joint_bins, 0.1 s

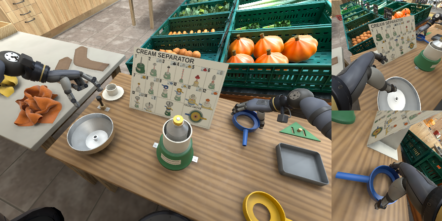R joints 56 48 -65 66 101 -56 -57, 608 -298 817, 0 0 -100, 50 87 -1, 96, tips 16 -19 120, 22 113 120, 4 111 123, -13 107 122, -28 104 102. L joints 73 80 -81 89 134 -59 -22, 491 361 991, -25 -53 -81, -90 44 -1, 84, tips 15 3 124, 24 -97 125, 6 -96 125, -10 -40 66, -21 -40 59. Torso joints 699. Base. Head 9 50. Camera 127 11 1405, 63 10 -77, 15 -99 0

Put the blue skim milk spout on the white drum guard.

133 135 123 144 125 132 145 254 128 128 128 128 128 128 128 128 128 128 128 128 128 128 128 128 128 128 128 128 128 128 224 128 128 128 128 128 128 128 128 128 128 128 128 128 128 128 129 128 128 128 128 128
